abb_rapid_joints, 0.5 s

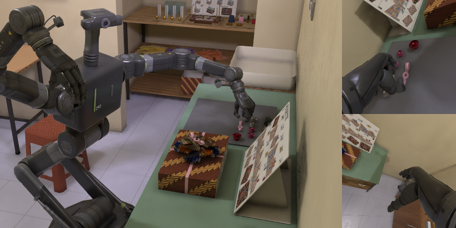R joints 19 125 28 74 120 -96 1, 353 -483 482, 0 0 -100, 100 0 0, 96, tips 15 -12 123, 21 106 124, 4 106 125, -13 107 122, -28 104 102. L joints 88 66 -81 78 100 -54 -24, 582 410 44, 0 0 -100, -86 50 0, 17, tips 17 -24 106, 17 -69 108, 7 -44 74, -10 -40 66, -21 -39 59. Torso joints 199. Base. Camera 1149 -1321 977, -43 78 -45, 87 49 1
T_ROB_R: MoveAbsJ [18.7,124.6,27.9,73.7,120.1,-95.7,1.3], vmax, fine, tool0;
T_ROB_R: g_MoveTo 96.0;
T_ROB_R: Set_thumb [14.9,-12.0,123.1];
T_ROB_R: Set_index [21.1,105.6,124.2];
T_ROB_R: Set_middle [3.9,106.3,125.3];
T_ROB_R: Set_ring [-12.5,106.7,121.6];
T_ROB_R: Set_little [-28.2,104.3,102.2];
T_ROB_L: MoveAbsJ [88.0,66.1,-81.3,77.7,100.1,-54.1,-23.7], vmax, fine, tool0;
T_ROB_L: g_MoveTo 17.3;
T_ROB_L: Set_thumb [16.8,-24.2,106.4];
T_ROB_L: Set_index [17.0,-69.4,107.8];
T_ROB_L: Set_middle [6.6,-43.6,74.3];
T_ROB_L: Set_ring [-9.7,-40.2,65.8];
T_ROB_L: Set_little [-21.4,-39.0,59.3];
Set_torso [198.9];
Set_base [0.0,0.0,0.0];

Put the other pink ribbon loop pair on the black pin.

T_ROB_L: MoveAbsJ [85.6,65.7,-81.6,77.5,99.4,-51.4,-23.2], vmax, fine, tool0;
T_ROB_L: g_MoveTo 17.5;
T_ROB_L: Set_thumb [16.1,-23.5,106.4];
T_ROB_L: Set_index [16.7,-69.0,107.7];
T_ROB_L: Set_middle [6.6,-43.6,74.4];
T_ROB_L: Set_ring [-9.7,-40.0,65.3];
T_ROB_L: Set_little [-21.5,-39.1,59.1];
Set_base [0.0,0.1,0.0];
